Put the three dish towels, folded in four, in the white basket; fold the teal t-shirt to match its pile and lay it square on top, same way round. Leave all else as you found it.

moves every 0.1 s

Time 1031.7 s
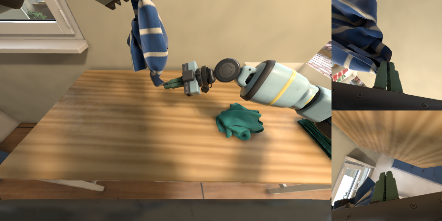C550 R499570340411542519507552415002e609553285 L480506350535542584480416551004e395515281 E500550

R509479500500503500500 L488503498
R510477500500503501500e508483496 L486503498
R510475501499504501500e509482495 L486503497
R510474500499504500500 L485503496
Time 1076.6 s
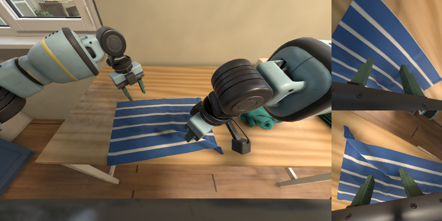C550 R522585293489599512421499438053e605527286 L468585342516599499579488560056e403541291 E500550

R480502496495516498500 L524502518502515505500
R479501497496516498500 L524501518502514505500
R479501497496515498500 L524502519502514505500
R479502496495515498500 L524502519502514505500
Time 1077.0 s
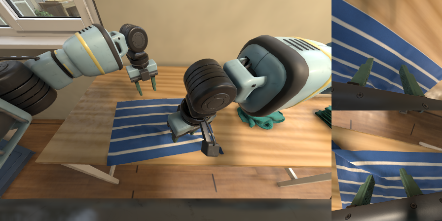C550 R513586291495600507409498459053e592526292 L478586350508600498591493540056e420540296 E500550

R480502496495515498500 L523502518502515505500
R481501497495515498500 L522501517502514505500
R484501497496512498500 L519501515501511504500
R487501498498508499500e483496503 L515501512501508503500
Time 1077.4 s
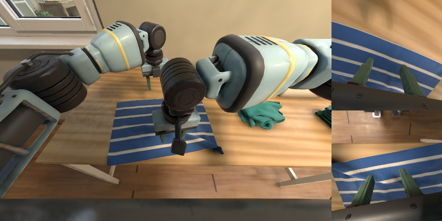C550 R505586290499600501402500479053e582526295 L488587357501600499598500521056e439538298 E500550

R492501498499504499500 L508501507501505501500
hold
L500500501
hold
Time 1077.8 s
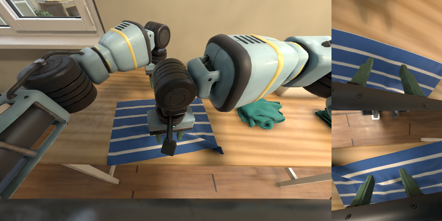C550 R503587289501600500401501483053e579524296 L490587359500600500599500516056e444538297 E500550

hold
hold
hold
R501506501 L500506500
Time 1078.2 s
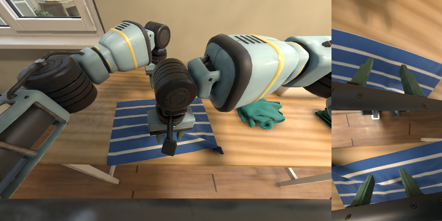C550 R503587289500600500401500483053e579524296 L490587359500600500599500516056e444538297 E500550

R502513501 L500513500
R502518501 L500518500
R502520500500501501500 L500520500
R502521500 L500521500501499500500
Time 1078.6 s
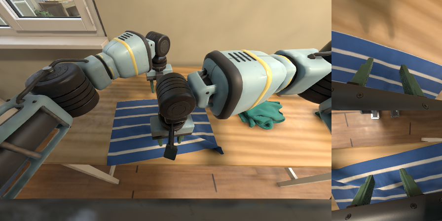C550 R504595290500600500401500484053e580529296 L490595359500600500599500517056e444542298 E500550

R502521501 L500521499e498508501
R501520501 L500519500e501506501
R501518500 L500517500
R500515500 L500515500
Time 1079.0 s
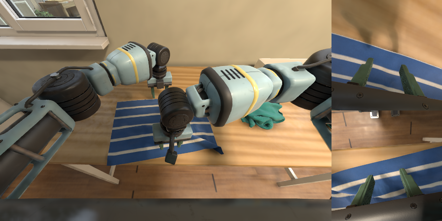C550 R505603290500600500401499484053e580534297 L490603359500600500598500517056e443546298 E500550

R500512500 L500512500
R500510500 L500510500
R500508500 L500508500
R500504500 L500504500
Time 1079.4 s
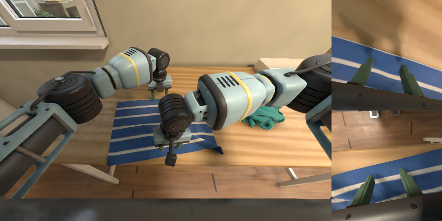C550 R504607290500600500401500484053e580537297 L490607359500600500598500518056e444548297 E500550

R500501500
L500500500
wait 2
R500501500 L500501500
R500502500 L501502500
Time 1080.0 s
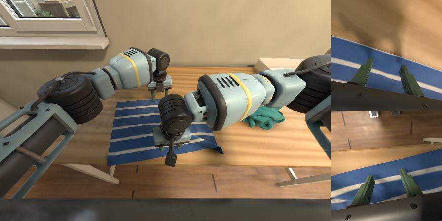C550 R505608290499600500401499484053e580537297 L490608359500600501598500518056e444549297 E500550

R500503500 L501503500
R500504500 L500504500
R500504500 L500505500
R500504500 L500505500
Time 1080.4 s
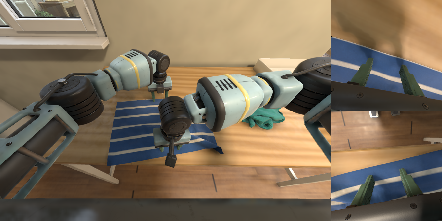C550 R504609290499600500401499484053e579538297 L490609359500600501598500518056e444549297 E500550

R500505500 L500504500
R500505500 L500504500
R500505500 L501505500
R501504500 L501505500
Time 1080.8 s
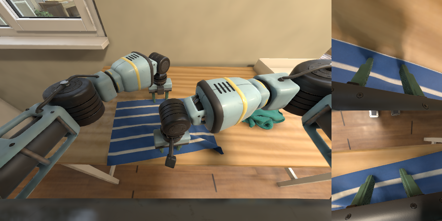C550 R504612290499600500401499484053e579539298 L490612359500600501598500517056e444551297 E500550

R501504500e499499500 L500504501
R500504500 L499504501500500500497
R500499500 L500500500
hold
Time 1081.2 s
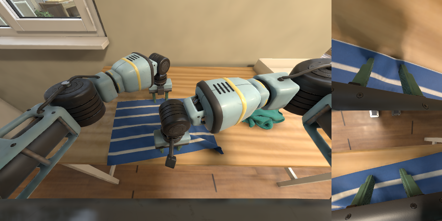C550 R505612290500600500401500484053e579539298 L490612359500600501598500517053e445551297 E500550

hold
hold
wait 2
L500501500500500500503
R500502500 L499502500
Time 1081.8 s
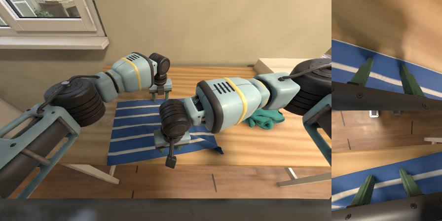C550 R505612290499600500401499484053e579539298 L490612359500600501598500517056e445551297 E500550

R500503500 L499503500
R500503500 L500504500499500500497
R500504500
L500504500500500500490
